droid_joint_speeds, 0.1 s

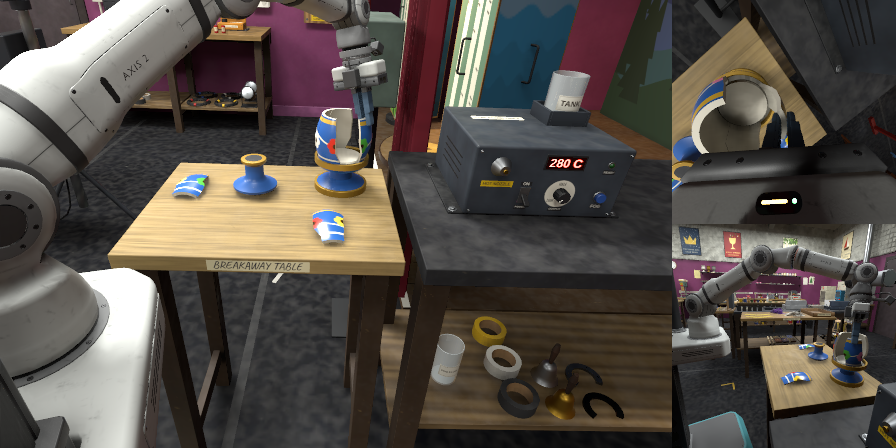R joints 47 56 49 -16 77 4, 507 -561 181, -21 -16 -96, -71 -66 26, 8. Torso joints 544. Camera -360 -228 465, 82 -26 -52, -28 -96 4

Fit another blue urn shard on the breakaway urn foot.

[0.00, 0.00, -0.01, 0.00, 0.01, 0.00, 0.94, 0.000]
